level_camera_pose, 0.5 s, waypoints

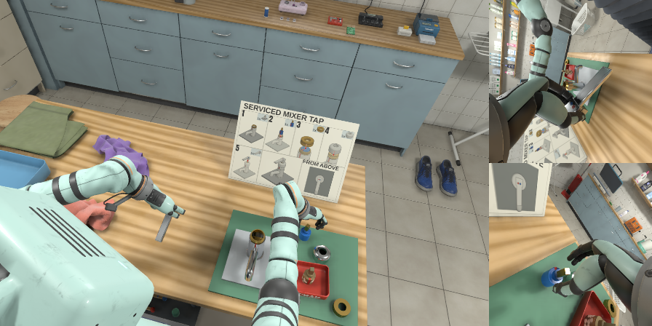R 259 920 584, 0 100 0, 100 0 9, 50, tips 13 8 105, 18 71 105, 4 70 105. L -153 790 533, 19 91 37, -89 0 46, 19, tips 16 -21 105, 17 -53 106, 3 -52 105. Base. Camera 1001, 4 74 68, 100 -6 0
R565730396500600500600500509050t500500500i500500500m500500500 L462698383519591537411500546019t500500500i500500500m500500500 B500500500

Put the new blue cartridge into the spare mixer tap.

R565738396500600500599500512035t500508500i500492500m499492501 L462697383519591537411500546004t503459479i499529486m500512495
